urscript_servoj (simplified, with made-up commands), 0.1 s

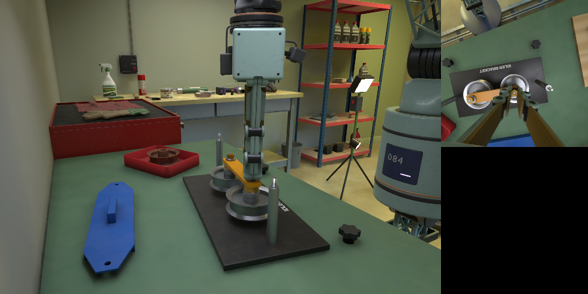R joints -9 41 98 0 42 37, 824 126 125, -1 0 -100, 48 88 0, 15. Torso joints 160. Camera 1119 573 314, -43 -86 -28, -89 45 0
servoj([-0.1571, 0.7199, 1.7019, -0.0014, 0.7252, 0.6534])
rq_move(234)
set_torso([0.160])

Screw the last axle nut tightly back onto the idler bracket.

servoj([-0.1575, 0.7168, 1.7062, -0.0036, 0.7157, 1.0207])
rq_move(255)
